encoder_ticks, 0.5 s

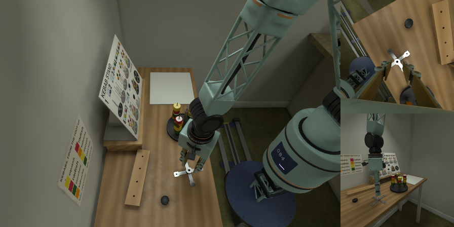R joints 5 36 131 -2 13 -47, 597 -51 81, 0 -1 -100, 70 -72 1, 44. Torso joints 158. Base. Camera 821 286 874, -20 -61 -77, -96 26 5
2103,2455,3536,2022,2200,1517,44,158,0,0,2048

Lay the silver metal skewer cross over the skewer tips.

2108,2472,3537,2054,2185,1481,43,158,0,0,2048
